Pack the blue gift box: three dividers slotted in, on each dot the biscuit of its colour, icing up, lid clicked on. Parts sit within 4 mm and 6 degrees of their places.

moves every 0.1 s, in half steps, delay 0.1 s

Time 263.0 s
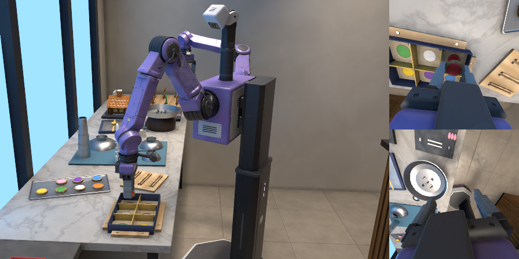C519 R488610825500600500592500538094e568571802 L446676571500600500502500600042e473546598

L500542500e468526487
L500534500
L502524501
L500516500500500500503
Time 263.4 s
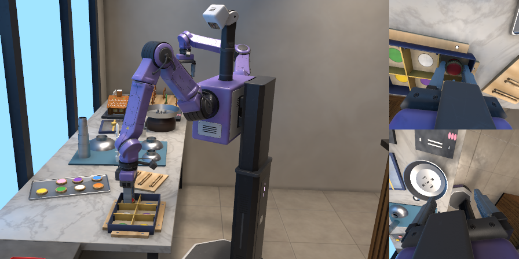C519 R488610825500600500592500538094e568571802 L446682571500600500502500600042e469550596

hold
hold
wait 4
L500490500
L500480500
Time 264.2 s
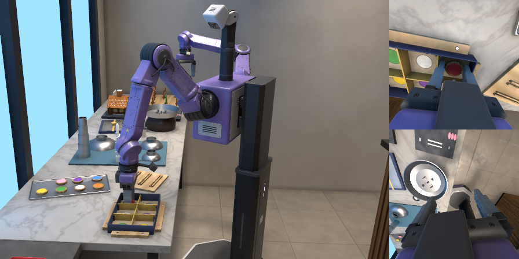C519 R488610825500600500592500538094e567571802 L446683571500600500502500600045e468551596

L500466500
R502500501 L502456501e518474530
L502444501e519468543
L496436502e514468556
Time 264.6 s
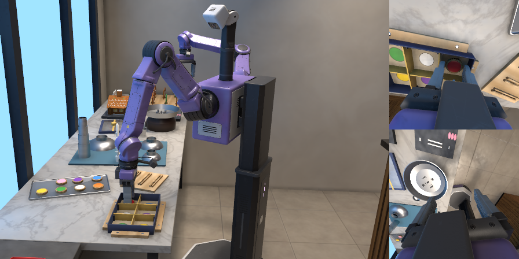C519 R488610825500600501592500538094e568571802 L446678571500600500502500600045e471547600

L467434506500504500500e494476571
L430438512500508500500e476490576
L389458520501512498500e454512563
L361478528501512498500e441528542
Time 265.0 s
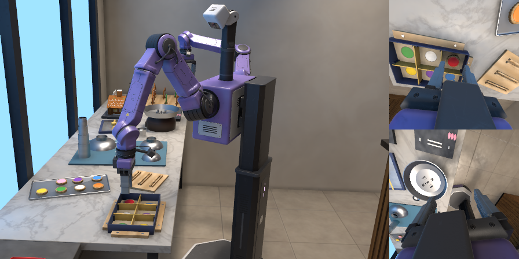C519 R489610825500600501592500538094e568571802 L440667572500600500504500600045e469544612

L347494530503514500500e434542525
L342500531502514501508
L342502531502514501500
L341500533500512503500
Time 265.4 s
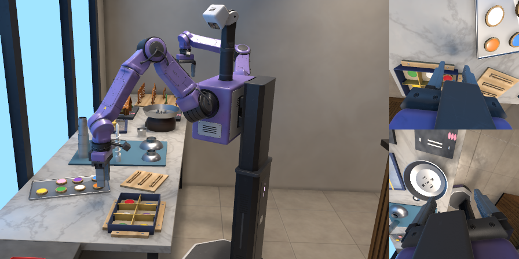C519 R488610825500600501592500538094e568572802 L415665577501600500512500599053e458551616

L341500533500512503500
L339502532500512503500
L340504530499512502500
L341508528499512502500
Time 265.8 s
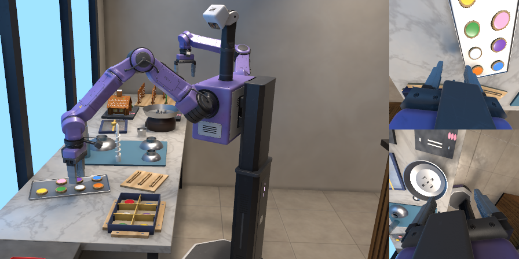C519 R489610825500600500592500538094e568572802 L393665582501600501518499598053e450560616

L350526527499512502500
L361546525500512503500
L398564517500510503500
L434570508
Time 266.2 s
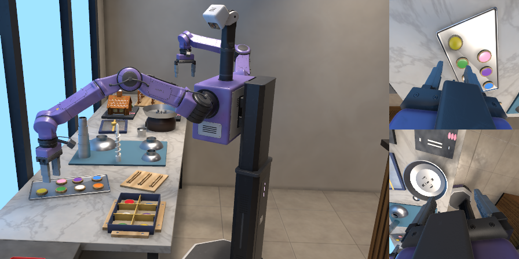C519 R489610825500600500592500538094e568572802 L365670587501600500526499597053e437586614

L468554500
hold
hold
hold
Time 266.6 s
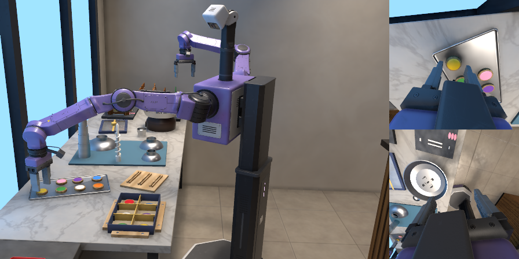C519 R488610825500600500592500538094e568572802 L360678588501600500528499596053e435596612

hold
hold
hold
L500512500
L500522500
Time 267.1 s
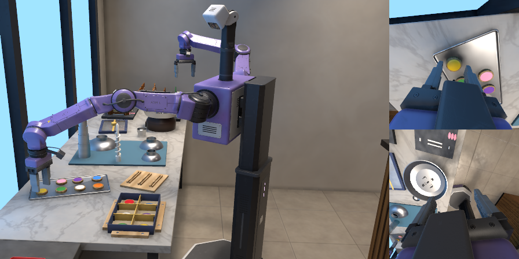C519 R488610825500600500592500538094e568572802 L359678588500600500528500596053e435596612

L500528500
L498526499
L500516500
L500508500
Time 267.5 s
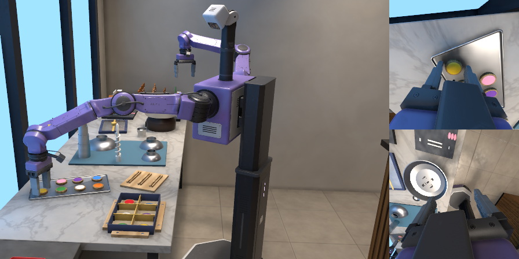C519 R488610825500600500592500538094e568572802 L359683588500600500528500596053e435600612

hold
L500500500500500500487
hold
hold
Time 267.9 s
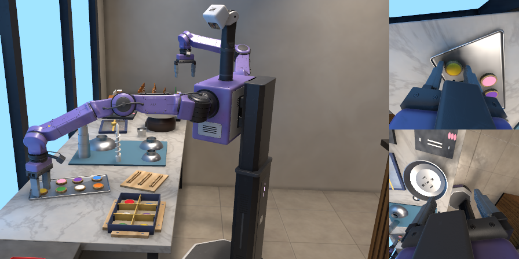C519 R489610825500600500592500538094e568572802 L359683588500600500528500596042e435600612

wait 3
L500486500
L504468498
L524440487e510420510
L553422473e522380510
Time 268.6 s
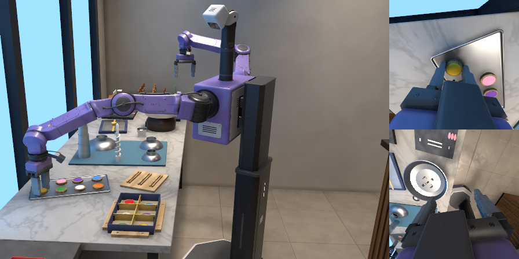C519 R488610825500600500592500538094e568571802 L359680588500600500527500596042e435596612

L591422454
L620436440500502500500
L638450431
L640460429
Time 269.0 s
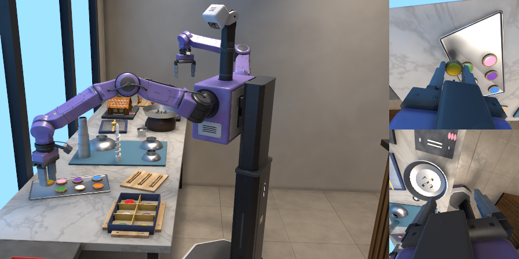C519 R489610825500600500592500538094e568571802 L373669581499600500528500596042e442572612

L621468438
L596476453
L558486472
L529494486
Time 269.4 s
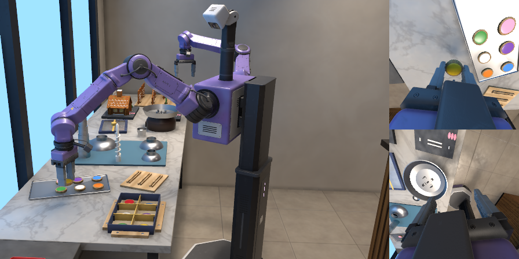C519 R489610825500600500592500538094e568571802 L391664571499600501528500596042e450562609

hold
hold
hold
hold
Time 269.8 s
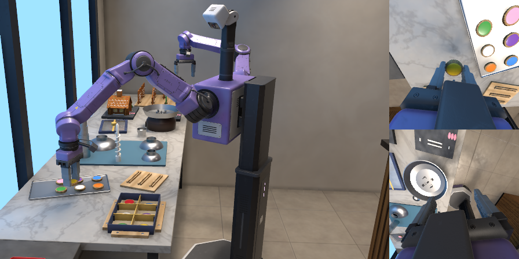C519 R488610825500600500592500538094e568571802 L395663570500600500528500596042e451560608

B500500505
B500500518
R498500499 B500500537
L501502496 B500500555
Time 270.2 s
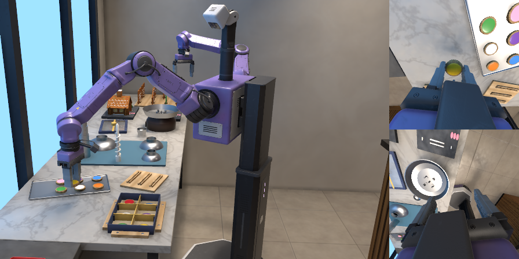C519 R482610823500600500591500542094e562571803 L399663563500600500524500597042e454560604

R496498495 L502502494 B500500565
R497498495 L502502494 B500500567
B500500560
B500500546
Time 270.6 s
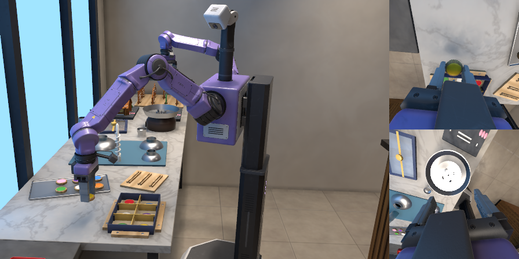C519 R456610807500600501581500558094e539571803 L422663538500600500507500600042e469560588

L500498503 B500500526
R502500506 L498498504
L497498505
R504500505
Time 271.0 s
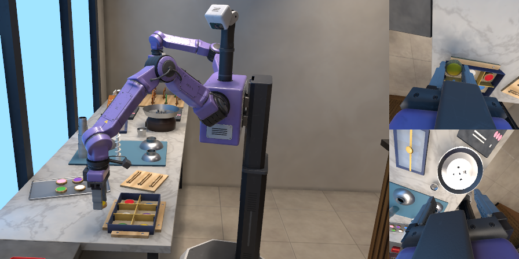C519 R450610803500600501579500562094e532571802 L429663532500600501502499600042e473560584

hold
R502500499
hold
hold
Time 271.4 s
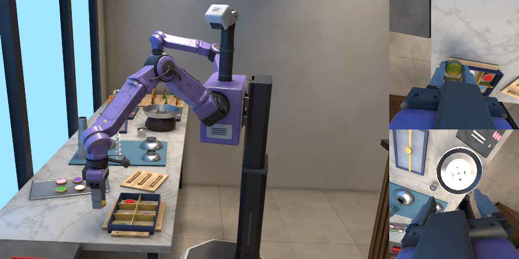C519 R451610803500600500579500562094e533571802 L428663533500600500502500600042e472560585

hold
L527506501
L557514502
L596524503
L620528507
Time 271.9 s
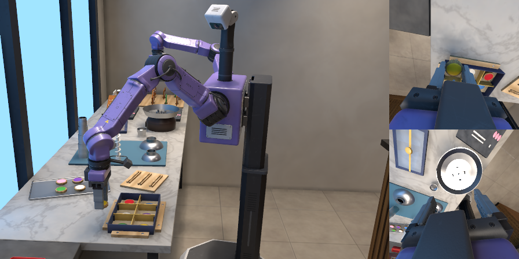C519 R451610804500600500579500562094e533571802 L433664533500600500502500600042e475557585

L639532507
L640532509
L620528507
L590522506
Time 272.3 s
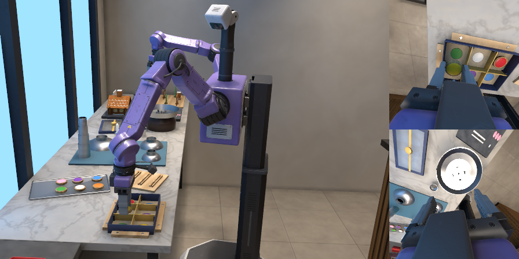C519 R451610804500600500579500562094e533571802 L454669534499600500502500600042e484552582

L555514504
hold
hold
hold
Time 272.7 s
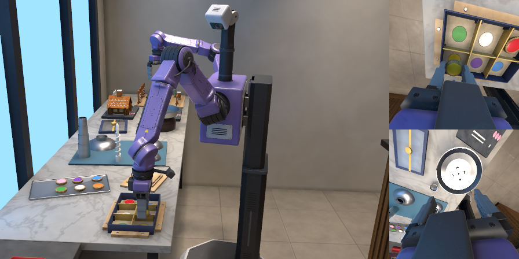C519 R451610803500600500579500562094e533571802 L464672534500600500502500600042e487551581

hold
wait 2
L500514500
L497532500
L500544500
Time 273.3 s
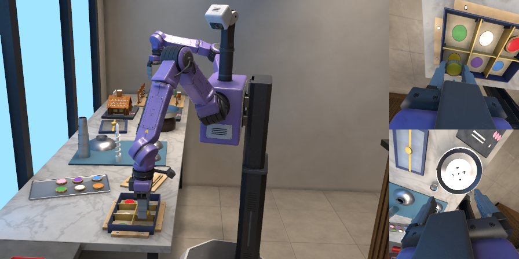C519 R451610804500600500579500562094e533571802 L464672534500600500502500600042e487551581

L499546498
L500542500
L500534500
L501524502
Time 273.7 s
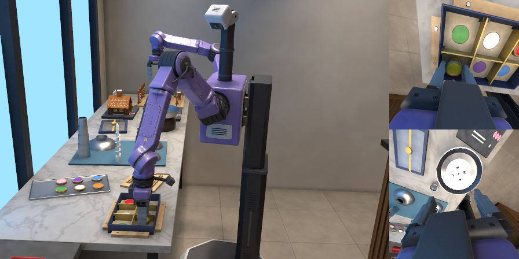C519 R451610803500600500579500562094e533571802 L463680534500600501502499600042e484556576

L500516500500498500503
hold
hold
hold
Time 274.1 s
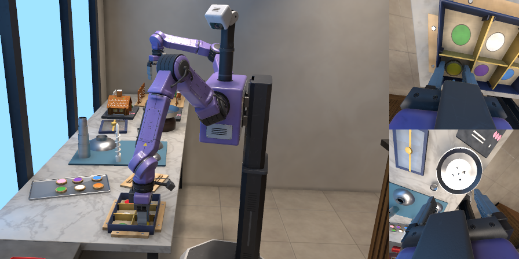C519 R451610804500600500579500562094e533571802 L463683534500600501501499600045e484558575

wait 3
L500490500
L500480500
L500464500
L500454500
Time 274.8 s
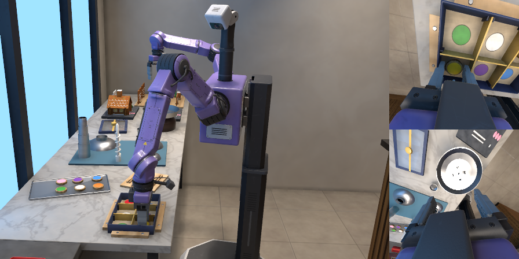C519 R451610803500600500579500562094e533571802 L463680534500600501501499600045e485556576

L500444500e508468535
L495438504
L471436521
L438440541
